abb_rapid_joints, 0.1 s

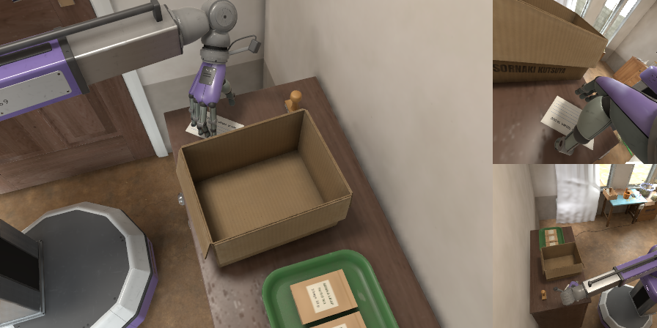R joints -11 87 184 -33 -112 141, 662 6 48, 12 -15 -98, -67 -74 4, 93, tips 15 -7 122, 21 101 120, 4 102 123, -13 103 120, -28 100 99. Torso joints 677. Camera 575 -546 816, 12 47 -87, 96 -28 -2
MoveAbsJ [-11.2,86.7,183.8,-32.5,-111.5,141.2], vmax, fine, tool0;
g_MoveTo 93.1;
Set_thumb [14.6,-7.1,122.2];
Set_index [21.4,101.3,119.8];
Set_middle [3.9,102.1,122.8];
Set_ring [-12.7,103.1,119.6];
Set_little [-28.2,99.7,99.5];
Set_torso [676.6];

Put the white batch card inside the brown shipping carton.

MoveAbsJ [-11.3,86.7,180.6,-32.5,-111.6,141.3], vmax, fine, tool0;
Set_thumb [14.7,-7.0,122.2];
Set_index [21.4,101.4,120.1];
Set_middle [3.9,102.5,123.1];
Set_little [-28.2,100.1,99.8];
